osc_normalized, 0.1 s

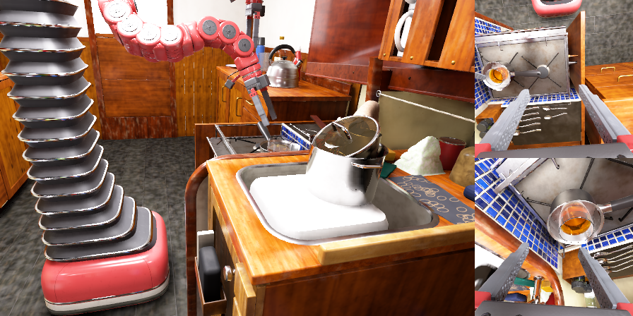R 596 -371 888, 38 -29 -88, 60 80 0, 80. L 610 -72 1102, 0 0 -100, 0 100 0, 80. Camera 249 -1230 1131, 25 89 -39, 97 -25 5

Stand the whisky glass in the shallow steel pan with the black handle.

[0.000, 0.000, 0.000, 0.000, 0.000, 0.000, -1.00, 0.000, 0.000, 0.000, 0.000, 0.000, 0.000, -1.00]
